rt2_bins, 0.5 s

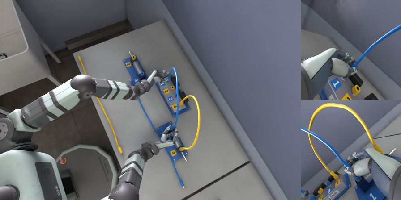R 648 6 102, 70 72 1, 72 -70 1, 8, tips 13 30 104, 21 50 106, 6 50 105, -8 35 47. L 751 251 99, 90 -44 -8, -44 -90 2, 8, tips 12 -29 104, 20 -49 105, 5 -50 105, -8 -36 47. Base. Camera 447 -77 1009, 17 26 -95, 91 -42 5

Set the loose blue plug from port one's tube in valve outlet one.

0 127 128 125 128 128 128 255 128 128 128 128 128 128 128 128 128 128 128 128 128 131 124 128 128 128 255 128 128 128 128 128 128 128 128 128 128 128 128 128 128 128
